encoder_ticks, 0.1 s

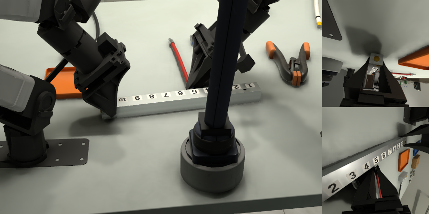R joints 42 10 133 8 54 42, 220 11 19, -11 70 -71, -11 70 71, 10. L joints 33 -46 160 39 63 -42, 165 169 18, 9 -61 -79, 99 14 1, 30. Camera -638 103 578, 82 -3 -58, -4 -100 -1
2524,2166,3560,2142,2659,2530,10,2428,1526,3865,2488,2762,1568,30

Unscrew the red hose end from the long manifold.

2526,2162,3556,2154,2671,2529,25,2428,1526,3865,2488,2762,1568,20
